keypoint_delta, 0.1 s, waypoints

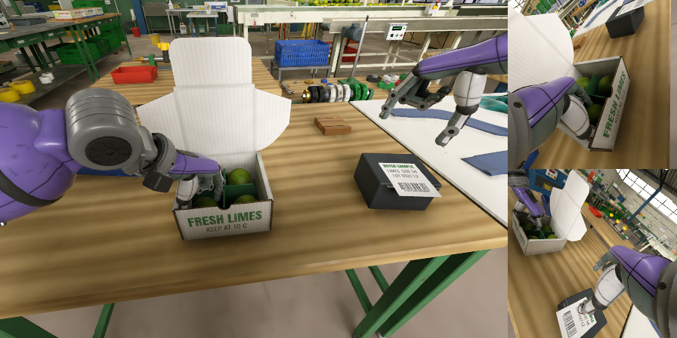R 257 163 326, -5 99 10, -63 -11 77, 51, tips 15 3 125, 15 94 126, 6 43 75, -10 41 66. L -94 316 292, -2 100 -3, -59 -3 -80, 32, tips 15 -16 124, 15 -81 125, 6 -45 63, -10 -42 56. Base. Head -8 38. Camera 364, 0 62 79, 100 0 0

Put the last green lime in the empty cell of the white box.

R470495496475497560474487497t500515500i500486500m500499501r500500501 L501452499496500498500501506t500502500i500500500m500500500r500500500 B500500500 E499500
